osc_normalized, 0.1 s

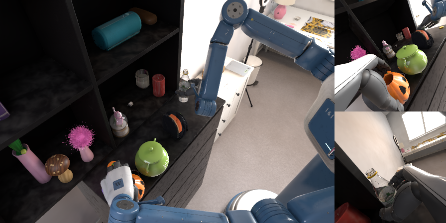R 654 -489 91, 56 -68 -47, -77 -63 0, 86, tips 21 11 177, 30 118 178, 5 118 178, -18 118 172, -39 122 156. L 968 64 94, -4 -25 -97, -29 93 -23, 123, tips 21 6 177, 30 -138 178, 5 -138 178, -18 -139 173, -39 -135 152. Camera 867 450 956, -8 -66 -75, -99 11 0

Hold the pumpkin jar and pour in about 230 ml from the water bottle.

[0.000, 0.000, 0.000, 0.000, 0.000, 0.000, -0.48, 0.000, -0.010, 0.000, 0.000, 0.014, 0.000, 0.000, 0.012, 0.001, 0.000, 0.011, 0.000, 0.000, 0.000, 0.000, -0.001, 0.002, 0.001, 0.000, 0.000, 0.000, -0.79, 0.000, 0.000, 0.000, 0.000, 0.000, 0.000, 0.000, 0.000, 0.000, 0.000, 0.000, 0.000, 0.000, 0.000, 0.000]
